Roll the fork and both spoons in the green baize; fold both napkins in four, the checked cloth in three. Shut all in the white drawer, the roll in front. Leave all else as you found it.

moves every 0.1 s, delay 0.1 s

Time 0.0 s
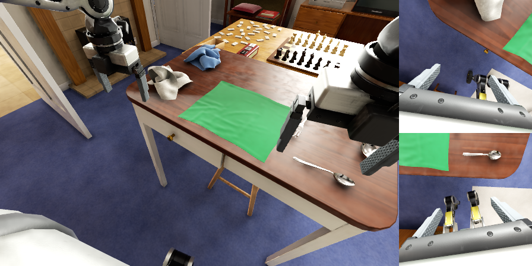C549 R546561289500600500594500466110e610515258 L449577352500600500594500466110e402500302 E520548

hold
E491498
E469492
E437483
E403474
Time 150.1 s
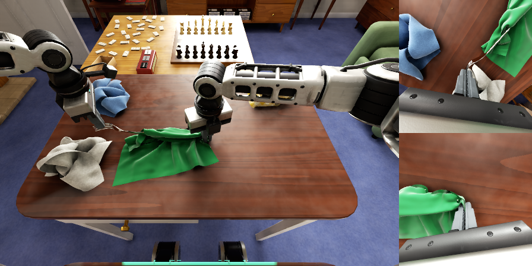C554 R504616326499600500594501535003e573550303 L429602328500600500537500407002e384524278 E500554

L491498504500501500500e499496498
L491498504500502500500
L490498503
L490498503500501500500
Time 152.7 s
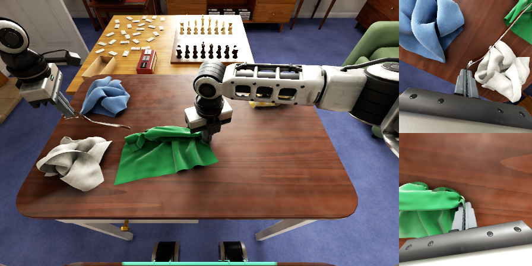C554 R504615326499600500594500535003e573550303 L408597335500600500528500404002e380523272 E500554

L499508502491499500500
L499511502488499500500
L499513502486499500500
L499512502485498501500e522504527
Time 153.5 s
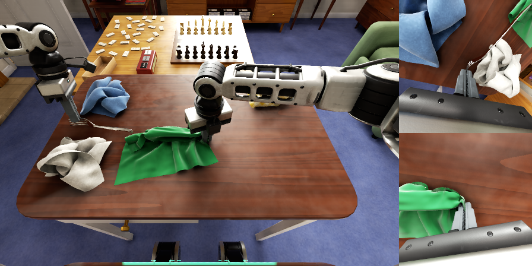C554 R505616326499600500594500535003e573550303 L407606336500594466532467411002e395529290 E500554

L500508502493499501500
L500508501493499501500
L500507501493499501500
L500507501494499500500
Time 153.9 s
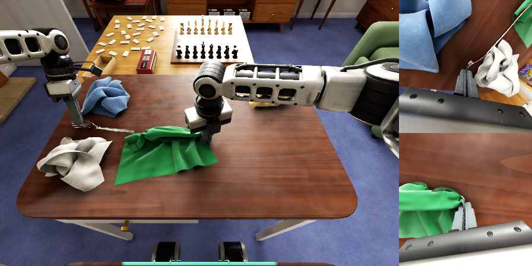C554 R504616326499600500594500535003e573550303 L407609336500590457533459415002e400533294 E500554

L501505501495499500500
L500503501
L500501501499500500500
L500500500
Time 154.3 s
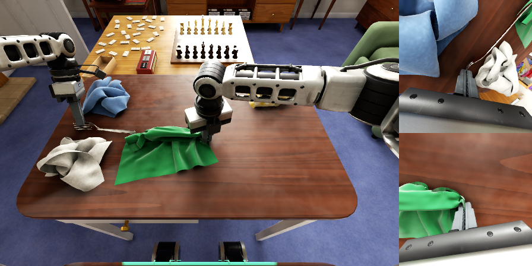C554 R504616326499600500594500535003e573550303 L407611337501587450534453419002e405537297 E500554

hold
hold
L500500501500500500514
hold
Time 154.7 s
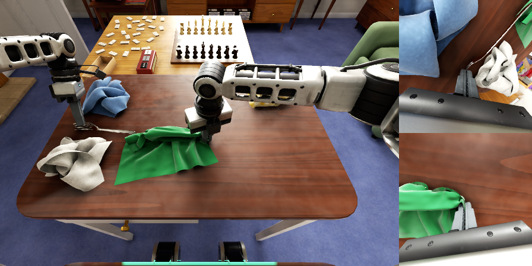C554 R504616326499600500594500535003e573550303 L407611337501587450534453419010e406537297 E500554

hold
L500501500
hold
hold
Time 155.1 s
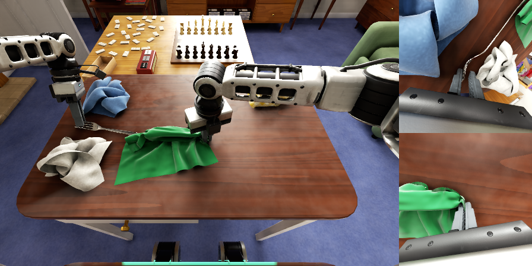C554 R504616326499600500594500535003e573550303 L407612337501587450534453419016e406537297 E500554

hold
L501495501501500500500
L502489502502500500500
L506481503505501500500
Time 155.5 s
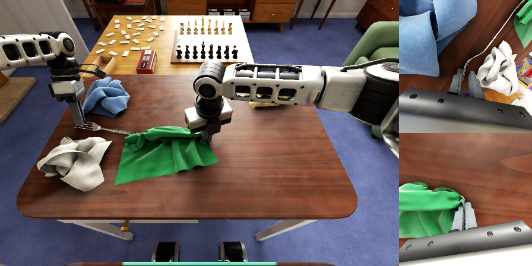C554 R505616326499600500594500535003e573550303 L408610337501587451534454418016e405536297 E500554

L512477504508503499500
Re500501500 L522478505509506498500e487477492
L530482504509508497500
L537486503509510496500
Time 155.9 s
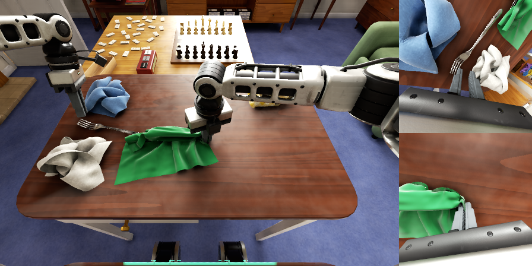C554 R505616326499600500594500535003e573550303 L415601339500592462528463411016e399528294 E500554

L540489503510512496500
L542490504510513496500
L543491503509512496500e506491504
L543494502507512496500e510493507
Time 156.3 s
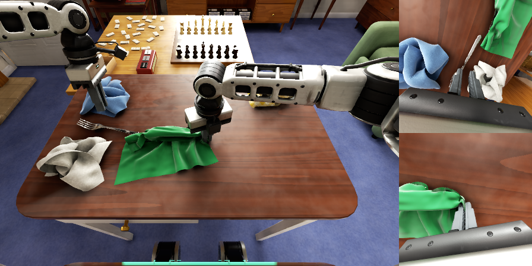C554 R504616326499600500594500535003e573550303 L432596340499597476509476403016e398523293 E500554

L542498502506513496500e513496509
L540502502505513497500
L535504501503511498500
L526504500502508498500
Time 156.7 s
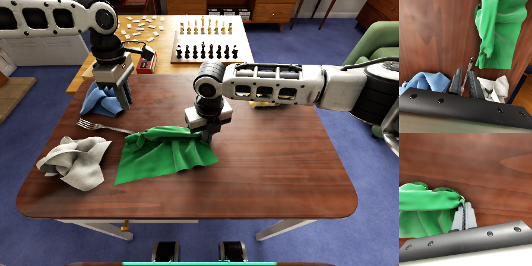C554 R504615326499600500594500535003e573550303 L452595341500599485488485402016e405521297 E500554

L516503500501506499500
L508502500
hold
hold
